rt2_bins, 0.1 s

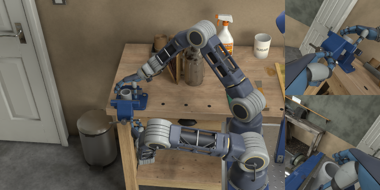R 771 -292 1017, 26 40 -88, 96 -7 26, 81, tips 13 -10 103, 18 89 104, 3 89 105, -11 87 102. L 673 -181 924, -33 -94 -12, -94 33 3, 0, tips 28 -66 80, 34 -101 97, 4 -34 54, -8 -32 49. Camera 385 1241 2328, 15 -75 -64, -99 -14 -6

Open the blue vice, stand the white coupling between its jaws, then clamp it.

0 126 126 139 128 128 128 0 128 128 128 128 128 128 128 128 128 128 128 128 139 128 113 128 128 128 255 128 128 128 127 129 129 128 128 128 128 128 128
